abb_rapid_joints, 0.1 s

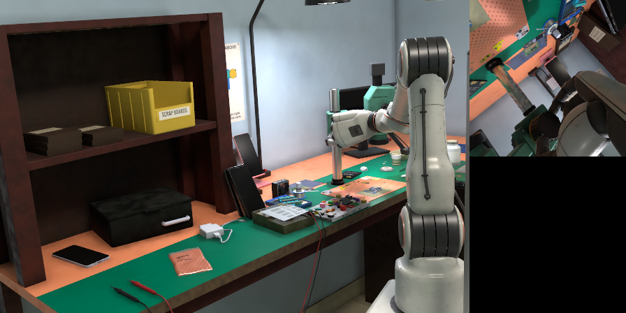R joints 67 5 117 -59 -48 -40, 455 -575 205, 47 -88 1, 82 43 -37, 28, tips 24 31 157, 24 98 155, 9 64 89, -14 60 80, -31 59 73. Torso joints 269. Camera -201 1183 560, 52 -83 -22, -86 -51 -8
MoveAbsJ [66.8,4.5,117.1,-58.8,-47.9,-39.7], vmax, fine, tool0;
g_MoveTo 28.0;
Set_thumb [23.5,31.4,156.7];
Set_index [23.9,97.7,155.3];
Set_middle [9.0,63.7,89.3];
Set_ring [-14.5,59.6,79.9];
Set_little [-30.9,59.0,72.6];
Set_torso [269.1];

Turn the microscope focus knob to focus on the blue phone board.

MoveAbsJ [59.6,0.9,120.7,-44.3,-32.5,-55.5], vmax, fine, tool0;
g_MoveTo 13.0;
Set_thumb [24.3,48.5,150.0];
Set_index [25.5,84.1,150.8];
Set_middle [9.0,63.2,89.6];
Set_ring [-14.7,60.8,79.3];
Set_little [-30.2,58.7,73.1];
